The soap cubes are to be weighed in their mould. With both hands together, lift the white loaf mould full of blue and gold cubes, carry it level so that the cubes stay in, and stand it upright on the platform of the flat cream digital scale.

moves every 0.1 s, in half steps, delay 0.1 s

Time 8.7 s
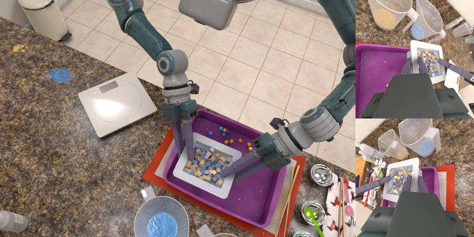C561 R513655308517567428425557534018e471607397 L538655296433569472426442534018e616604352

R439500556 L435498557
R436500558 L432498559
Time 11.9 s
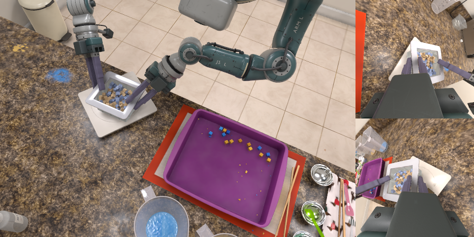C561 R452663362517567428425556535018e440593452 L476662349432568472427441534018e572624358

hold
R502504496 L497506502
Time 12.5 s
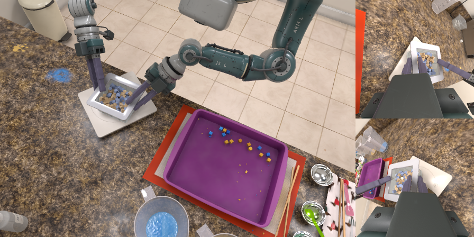C561 R452664362517567428425557535017e440594452 L476664349432568473427441534017e572625359

R502504499
hold
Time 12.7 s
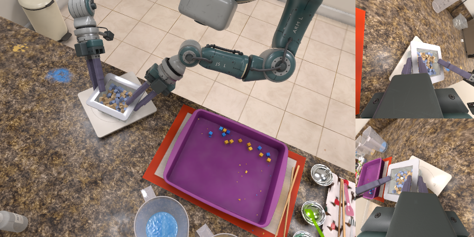C561 R451664362517567427425557534018e440594452 L476664349432568473427441534019e572625359

hold
R499500498501500502500
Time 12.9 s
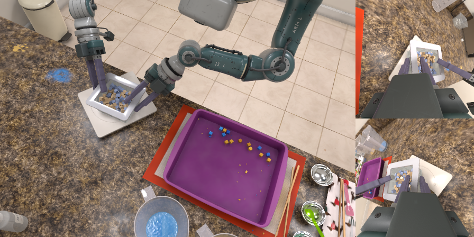C561 R452665361517567428425557534035e440595451 L476665350432568473427441534037e572625359

L502500499
hold
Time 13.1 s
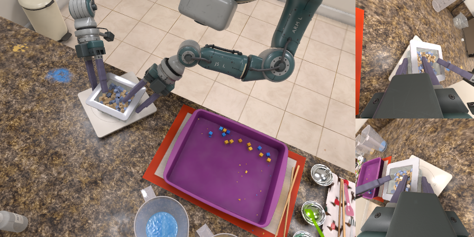C561 R452665361517567428425556535038e440595451 L476665349432569473427441534038e572625359

R498498501 L504498499
R492486509 L512486499e512492489
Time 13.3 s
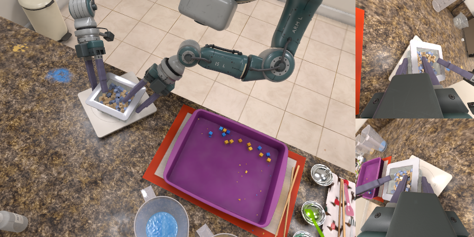C561 R452665361517567428425556535038e440595451 L476665349432569473427441534038e572625359

R485470516 L523470498e521488482
R478448527 L534450499e529484475
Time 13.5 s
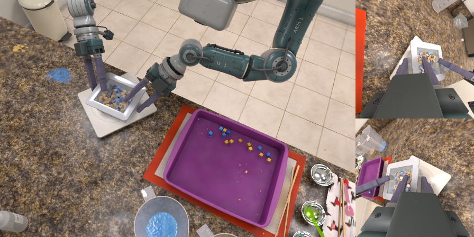C561 R450662363517567428425556535038e440593454 L478662349432569473427441534038e574624357

R474432532 L544434502e534480475
R478414537 L543416507e527474472
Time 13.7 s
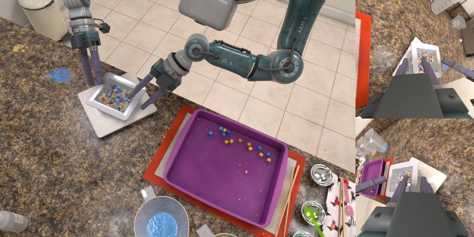C561 R448656366517567428425556535038e440590459 L482655349432569473427441534038e577622355

R485404536 L540406510e517470472
R495418529 L527420512e503472478
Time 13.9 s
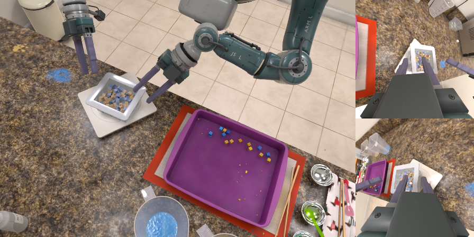C561 R446646370517567428425556535038e442586465 L487646350432569473427441534038e579619352

R500442517 L516440511
R502468506 L505468506
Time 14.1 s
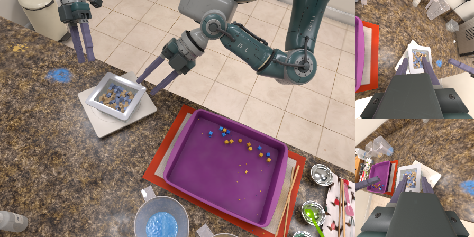C561 R446639372517567428425556535038e443584468 L489640352432569473427441534038e579616350

R501488502 L500488503
hold
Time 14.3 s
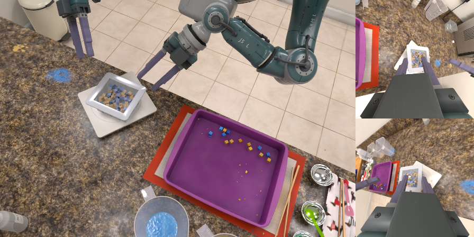C561 R446638372517567428425556535038e443584469 L489638352433569473427441534038e578616350

L500500500
hold
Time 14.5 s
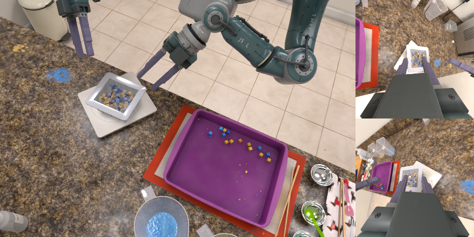C561 R446638372517567428425556535038e443584469 L489638352433569473427441534038e578616350

hold
hold
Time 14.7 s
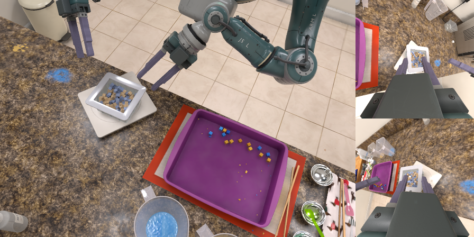C561 R446638372517567428425556535038e443584469 L489638352433569473427441534038e578616350

hold
hold
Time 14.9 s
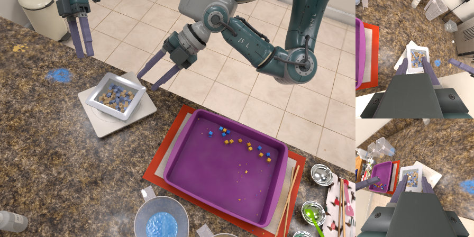C561 R446638372517567428425556535038e443584469 L489638352433569473427441534038e578616350

hold
hold
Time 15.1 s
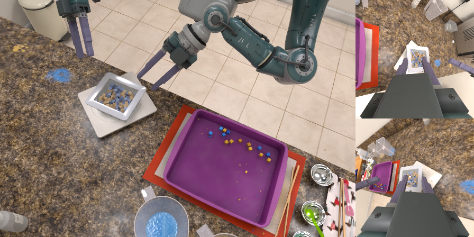C561 R446638372517567428425556535038e443584469 L489638352433569473427441534038e578616350

done
